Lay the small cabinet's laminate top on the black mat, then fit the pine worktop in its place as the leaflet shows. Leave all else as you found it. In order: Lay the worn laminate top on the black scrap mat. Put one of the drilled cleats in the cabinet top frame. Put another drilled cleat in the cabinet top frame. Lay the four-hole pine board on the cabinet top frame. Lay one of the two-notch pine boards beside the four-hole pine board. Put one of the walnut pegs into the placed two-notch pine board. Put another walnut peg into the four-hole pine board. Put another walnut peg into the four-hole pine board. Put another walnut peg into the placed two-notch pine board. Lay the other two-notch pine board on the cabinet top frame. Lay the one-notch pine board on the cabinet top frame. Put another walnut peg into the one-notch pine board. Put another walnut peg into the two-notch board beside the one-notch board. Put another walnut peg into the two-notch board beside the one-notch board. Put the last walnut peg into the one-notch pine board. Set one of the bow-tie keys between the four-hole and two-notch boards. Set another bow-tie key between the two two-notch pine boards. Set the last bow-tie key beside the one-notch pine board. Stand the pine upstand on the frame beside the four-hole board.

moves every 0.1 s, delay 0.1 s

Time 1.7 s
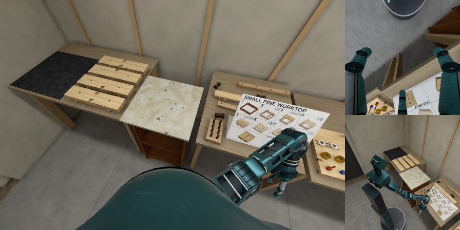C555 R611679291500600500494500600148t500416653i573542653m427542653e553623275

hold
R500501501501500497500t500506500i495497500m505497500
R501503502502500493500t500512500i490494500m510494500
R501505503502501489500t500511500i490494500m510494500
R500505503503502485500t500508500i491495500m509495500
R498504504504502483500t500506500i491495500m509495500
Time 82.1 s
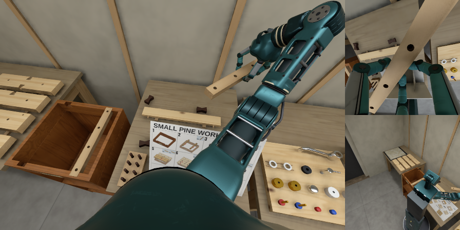C555 R572593364489599511559515421038t500462653i519511649m481511649e556581305

R499499500500499500500 B446499543
B441498549
B437498555
B434498557
R500499498 B432497560
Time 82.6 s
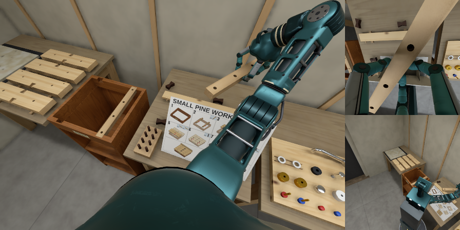C555 R572593364489599510560515421038t500462653i519511649m481511649e555581306

B430497564
B429497564
B429496564
B431496564
B433496561
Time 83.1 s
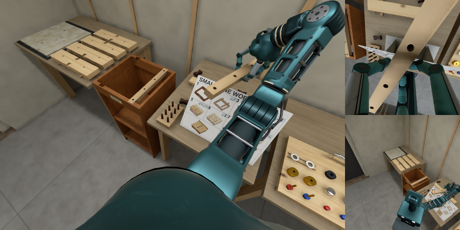C555 R572593364489599511560515421038t500462653i519511649m481511649e555581306

B435497558
B438497555
B442497552
B447497547
B453498541
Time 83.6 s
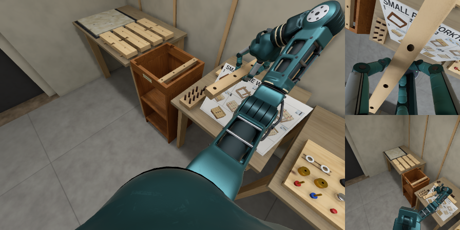C555 R572593364489599511560515421038t500462653i519511649m481511649e555582306

R501500501 B459498535
R502500502500500501500 B466499530
B473499524
R501500501 B480499518
B488499511
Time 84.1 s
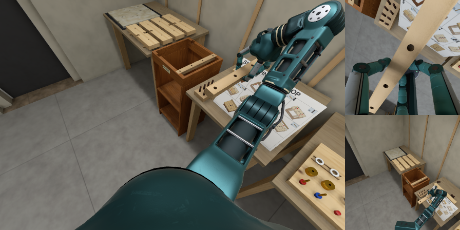C555 R572593364488599511560516421038t500462653i519511649m481511649e556581307

hold
hold
R501501502
hold
hold
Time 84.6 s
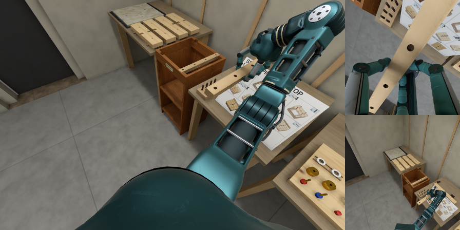C555 R572593364488599511560516421038t500462653i519511649m481511649e555581305

hold
hold
hold
hold
hold
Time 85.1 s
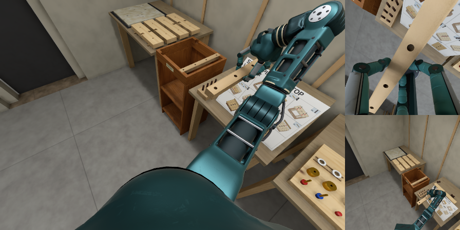C555 R572593364488599511560516421038t500462653i519511649m481511649e556581306

B500500500
B504500503
B511500508
B520500516
B528501524
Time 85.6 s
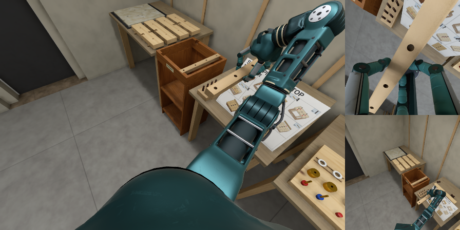C555 R572593364488599511560516422038t500462653i519511649m481511649e556581307

B536501532
B543502536
R498500502 B549502540
B554503543
B560504546
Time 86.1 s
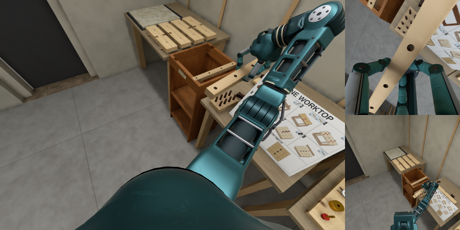C555 R572593364488599511560516422038t500462653i519511649m481511649e555581306

B564504548
R498500502 B567504548
B569505549
B570505550
B571505548
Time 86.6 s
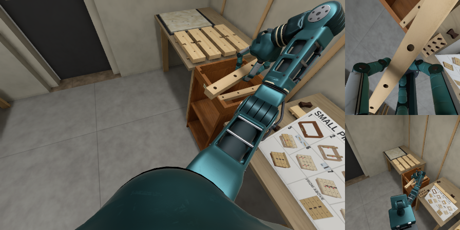C555 R572593364488599511560516421038t500462653i519511649m481511649e555581306

B570504546
B568504544
B565504543
B562503540
B557503536
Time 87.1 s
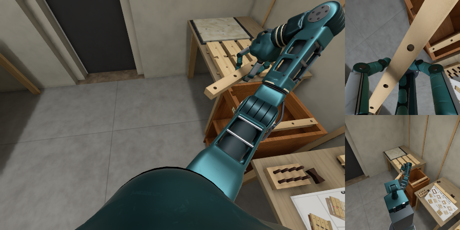C555 R572594364488599511560516421038t500462653i519511649m481511649e555581305

B551503534
B545502530
R500498497 B539502524
B532502520
B524501515
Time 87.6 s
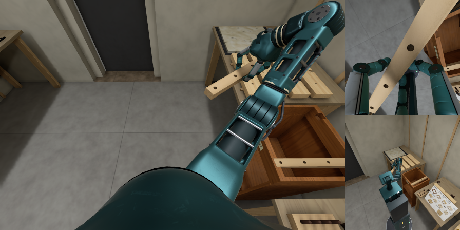C555 R572593364488599510560516421038t500462653i519511649m481511649e556581305

R501498497 B515501507
B507501503
B505501498
B510501492
B520501481
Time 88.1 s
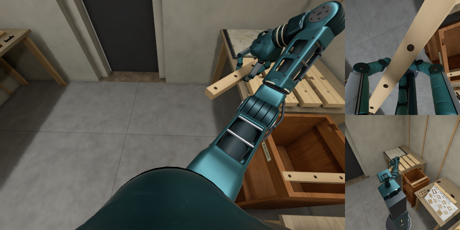C555 R572593364488599511560516421038t500462653i519511649m481511649e556581306

B530500469
B539499456
R502502503 B546498448
B553497442
B559497436
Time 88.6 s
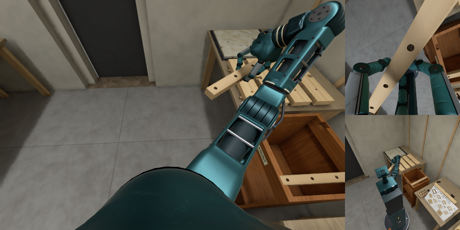C555 R573593364488599511560516421038t500462653i519511649m481511649e556581305

B564496433
R500500502 B567495430
B568494429
B568494431
B568494434
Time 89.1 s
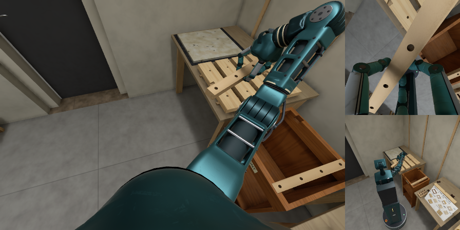C555 R573593363488599511560516421038t500462653i519511649m481511649e557581305

B564495439
B560495444
B555496449
B549496456
B540497464
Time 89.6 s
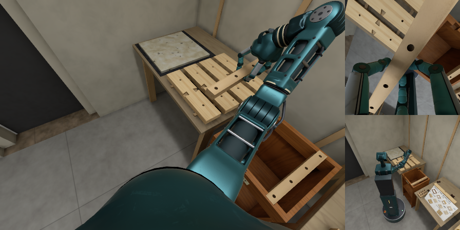C555 R573593363488599511560516421038t500462653i519511649m481511649e556581305

R500498498 B532498473
B523498483
R497498498 B513498490
hold
R499498497
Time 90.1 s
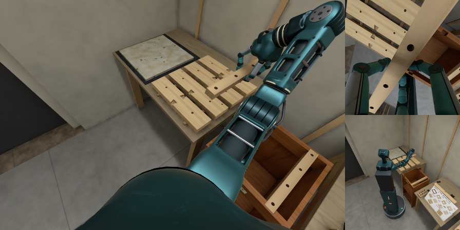C555 R572594363488599510560516421038t500462653i519511649m481511649e556581305

hold
hold
hold
hold
hold
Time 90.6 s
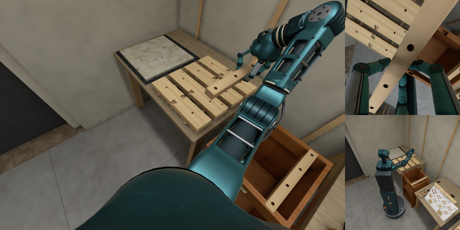C555 R572593364488599511560516421038t500462653i519511649m481511649e556581306

hold
R505509497502501502500 B500500500
R512521495503503503500
R517532490503503504500
R519538486503502504500
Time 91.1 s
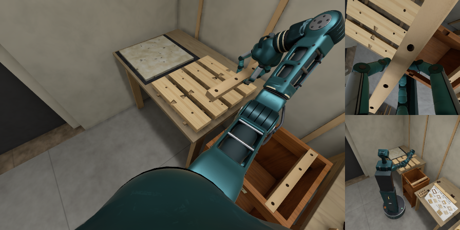C555 R575598363486598513558519421038t500462653i519511649m481511649e557585303

R519542480502501503500
R518541477
R517541476
R516540476500499500500
R515540475
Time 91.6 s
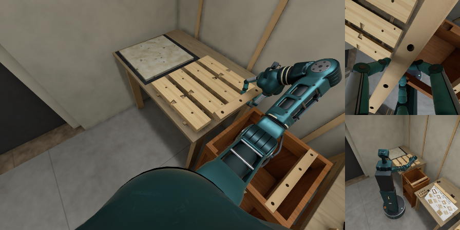C555 R585620353482597516556524420038t500462653i519511649m481511649e560600292

R515541475500499499500
R515541475
R513541476500499499500
R511539480
R508535485499499499500
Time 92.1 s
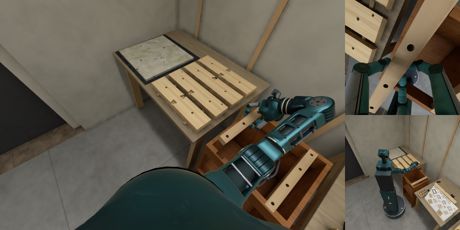C555 R593643339483597516557523421038t500462653i519511649m481511649e560611282

R504525491
R502516495500500499500
R501508498
R500504500
R500501500
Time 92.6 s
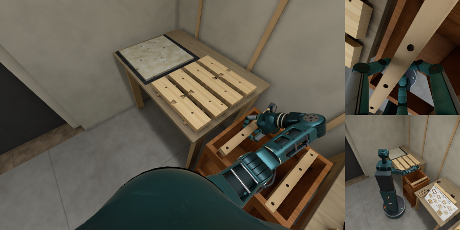C555 R595656334484597516558522422038t500462653i519511649m481511649e559614278

hold
hold
R499508500
R498516500
R498516499
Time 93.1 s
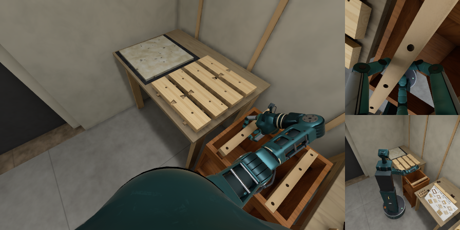C555 R596658335484597516558522422038t500462653i519511649m481511649e559614278

R500511500
R502507501501500499500
R503503502
R502503501501500499500
R501502501
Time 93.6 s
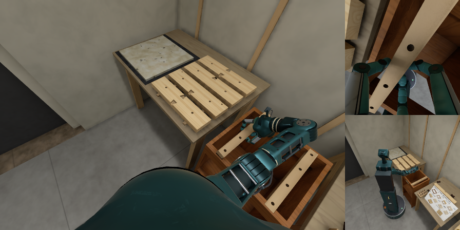C555 R596664335485597516558522422038t500462653i519511649m481511649e558615278

R502502499501500499500
R502501498501500499500
R502500498500500498500
R502499499499500498500
R501499500498500498500
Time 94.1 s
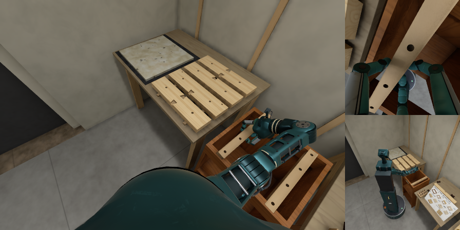C555 R596665334487598517559522422038t500462653i519511649m481511649e558616277

R501499500497500498500
R501499500497500497500
R501499500497500497500
R501499500497500497500
R501499500497500498500
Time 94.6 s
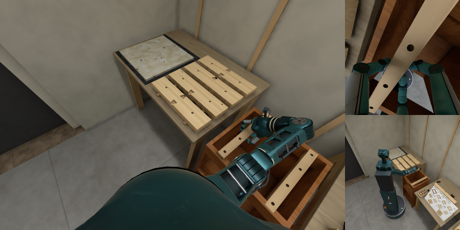C555 R596665334491599513560516422037t500462653i519511649m482511649e556617279

R500499500497501498500
R500499500497501497500
R500500500497500497500
R500502500497500498500
R500503500
